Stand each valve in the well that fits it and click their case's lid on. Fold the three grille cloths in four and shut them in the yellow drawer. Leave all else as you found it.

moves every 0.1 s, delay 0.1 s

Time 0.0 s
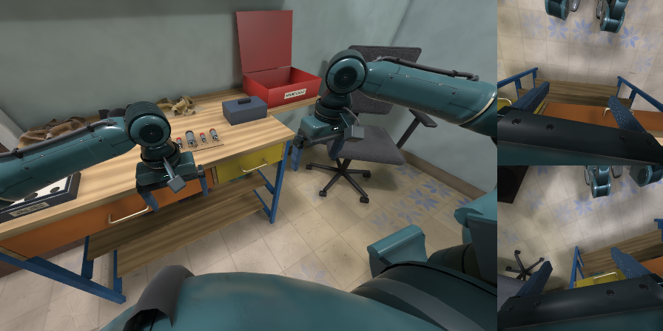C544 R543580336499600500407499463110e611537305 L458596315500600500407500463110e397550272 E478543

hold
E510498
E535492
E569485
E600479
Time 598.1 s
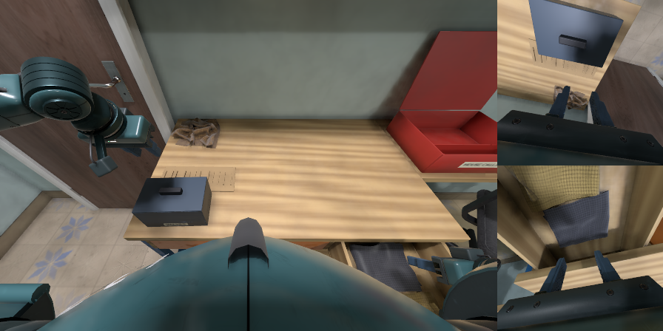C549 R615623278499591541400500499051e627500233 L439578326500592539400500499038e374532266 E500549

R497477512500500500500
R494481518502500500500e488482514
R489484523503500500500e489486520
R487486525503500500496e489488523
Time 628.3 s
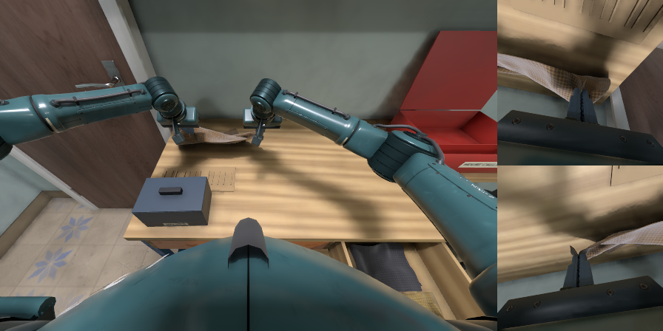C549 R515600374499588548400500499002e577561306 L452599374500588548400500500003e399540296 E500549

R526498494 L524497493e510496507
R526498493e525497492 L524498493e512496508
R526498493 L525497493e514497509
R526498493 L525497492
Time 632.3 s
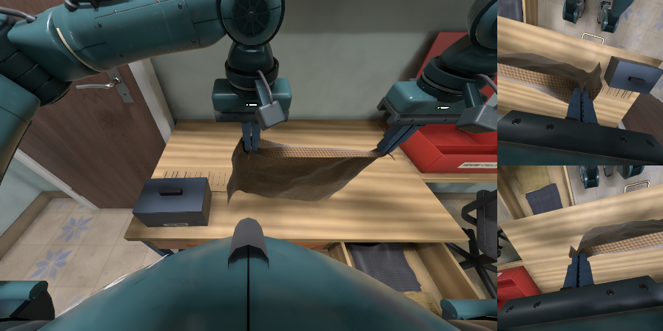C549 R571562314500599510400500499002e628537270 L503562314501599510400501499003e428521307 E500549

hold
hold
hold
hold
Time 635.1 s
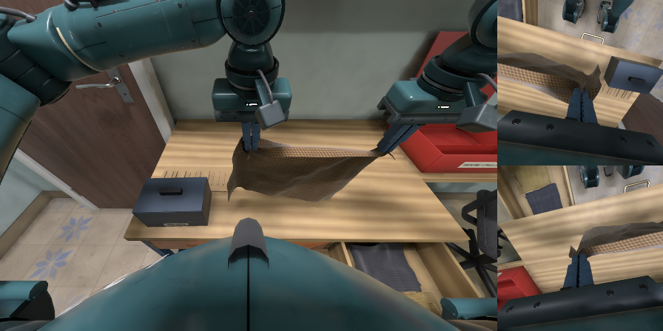C549 R571562314500599510400500499002e627537270 L503561314501599510400501499003e428520307 E500549

hold
hold
hold
R500500499
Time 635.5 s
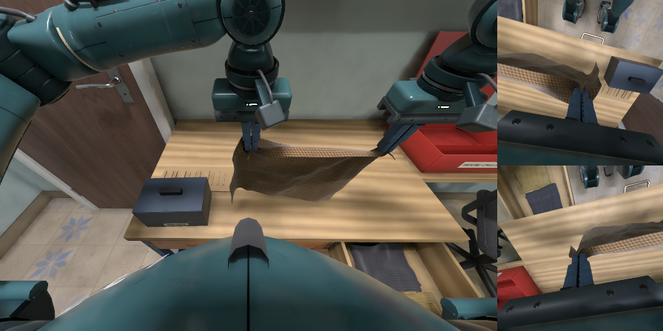C549 R571562314500599510400500499002e627537270 L503561314501599510400501499003e428520307 E500549

R501500497499500500500 L500501498499500501500
R502501493498500500500 L501504494498500501500
R503502488496500500500 L502507491497500500500
R503503483494500499500 L502509487496500500500
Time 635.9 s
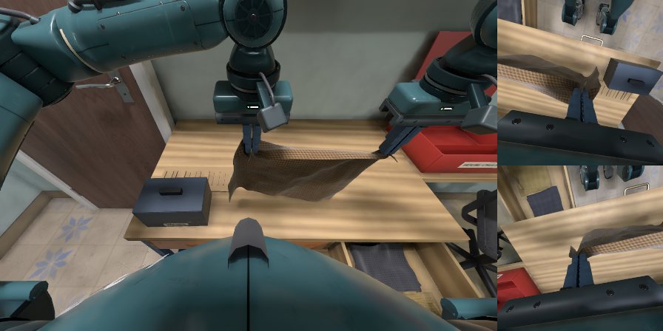C549 R571562311500600507400500499002e628537269 L503563312500600507400500500003e429521308 E500549

R504504480493500499500 L503510485495500500500
R505504478493500500500 L504511483494500500500
R505504479492500500500 L504512482494499500500
R504506483493500500500 L503512482494500500500
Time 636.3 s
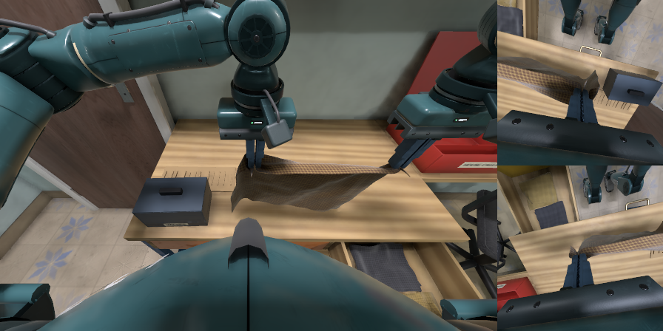C549 R573564302500600497400500499002e630537265 L505568304500600499400500499003e430525309 E500549

R503508488494500500500 L503512484494500500500
R504510496495500499500 L503513487494500501500
R504513504495500499500 L504514490495500501500
R502515510496500500500 L503514497496500500500
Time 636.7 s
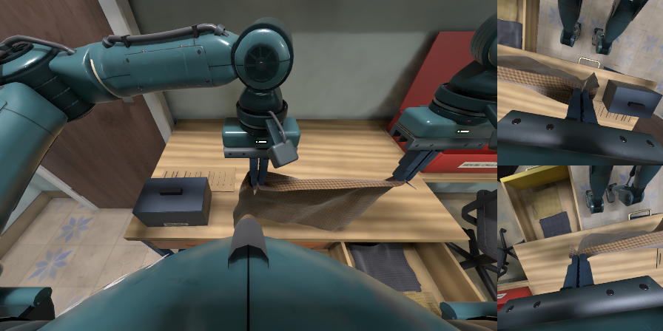C549 R575568300500599488400500499002e630539264 L506573298500600491400500499003e432529310 E500549

R502516513498500500500 L502515503497500500500
R501515515 L502516508497500500500
R501515516 L502517510
R501514517 L501516512499500500500
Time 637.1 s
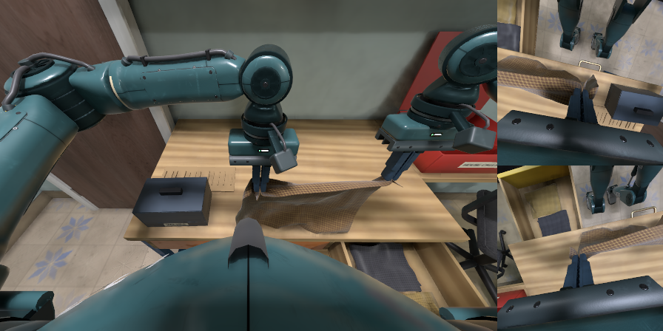C549 R575575307500599486400500499002e629541267 L507580301500599487400500500003e433534310 E500549

R500514517 L501515513499499500500
R500514517501500500500 L500515514
R500514517502500500500 L500515515501500500500
R500514518 L500514515
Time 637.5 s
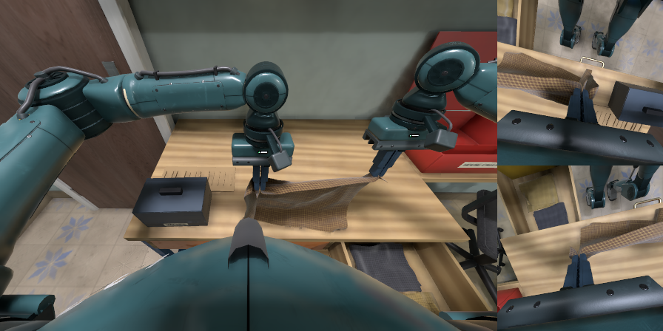C549 R575581314500599487400500499002e627543270 L508587307500599486400500499003e433538310 E500549

R500514518502500500500 L500513515502500500500
R500513518 L500514516
R500513517502500500500 L500514516502500500500
R500514518502500500500 L500514515
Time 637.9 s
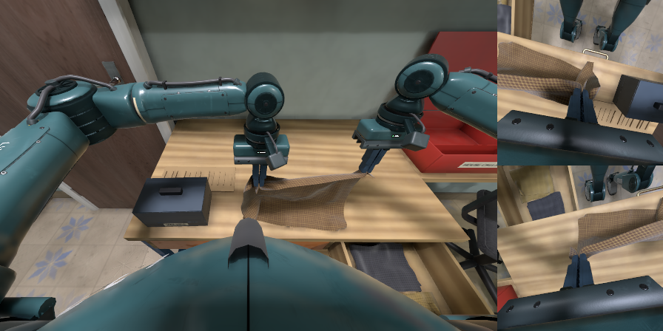C549 R575587322500599489400500499002e625546273 L508593314500599488400500499003e433540310 E500549

R499513518503500500500e496501507 L500513516502500500500
R499513519503501500500 L500513517502500500500
R500512519504500500500 L499512517502500500500
R500512519504500500500 L500511517503500500500e501499500
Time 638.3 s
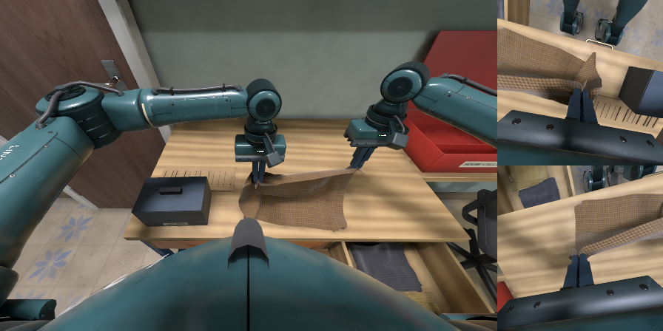C549 R573592332500600494400500499002e622546279 L506597323500600491400500499003e432542312 E500549

R500512519504500500500 L500510518503500500500e502500500
R500513519504500500500 L500509519503500500500e503503500
R500513520504500500500 L500510519503500500500e503503500
R500512520504500500500 L500510519503500500500
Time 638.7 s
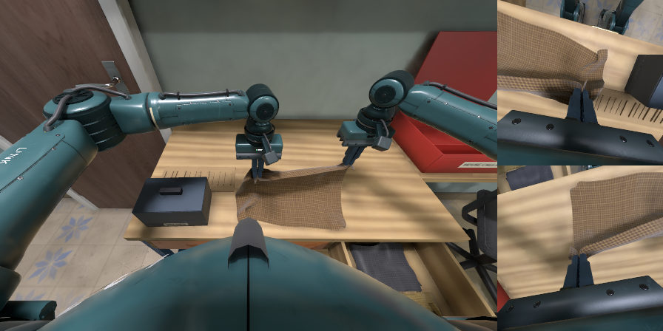C549 R575599338500600499400500499002e620549280 L508603329500600495400500500003e435544310 E500549

R500512519504500500500 L500510519503499500500
R499511519504500500500 L499510518503499500500
R500510520504500500500 L500509519503500500500
R500509521504500500500 L500508520503500500500
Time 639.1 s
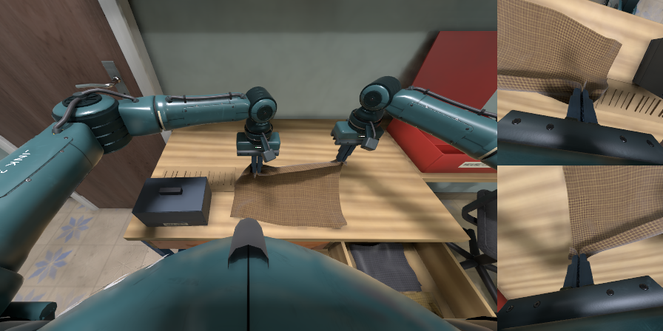C549 R575603347500600504400500499002e617551283 L507607337500600499400500499003e438545310 E500549

R500508521504500500500 L500506520503500500500
R499507522503500500500 L500505520503500500500
R500506522503501500500 L500504521503500500500
R500506522503501500500 L500504521503500500500
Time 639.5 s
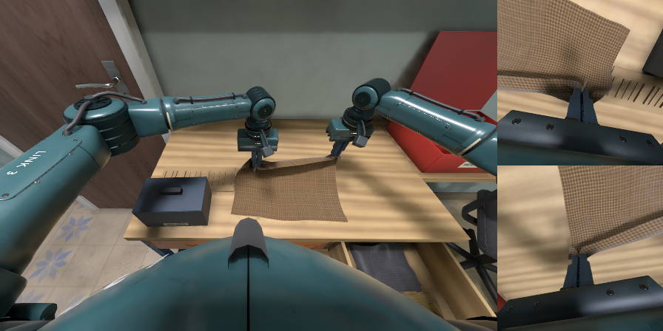C549 R575607356500600509400500499002e613553287 L507609346500600503400500499003e441546310 E500549

R500506521503500500500 L500504521503500500500
R500506521503500500500 L500504520504500500500
R500506520503500500500 L499504519
R499505517503500500500 L499503516503500500500
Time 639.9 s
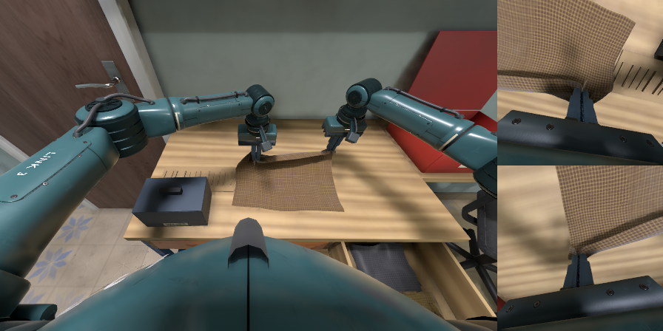C549 R575609365500599513400500499002e608554291 L507611355500600507400500499003e444547310 E500549

R500504513 L500502512
R500502509502500499500 L500501508
R500500505 L500500504501500500500
L500500502
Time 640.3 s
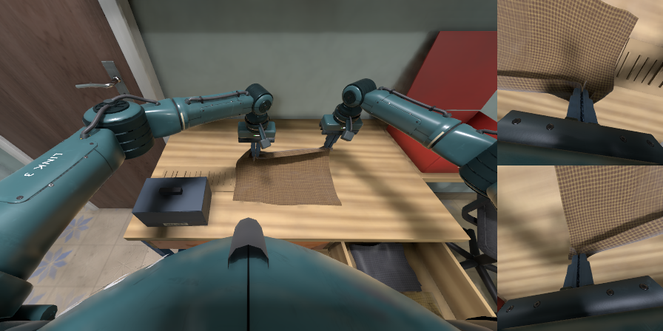C549 R575610369500599515400501499002e606555293 L507612359500600510400500500003e446548310 E500549

R500500500
hold
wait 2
R500500499 L500499500
R500500498
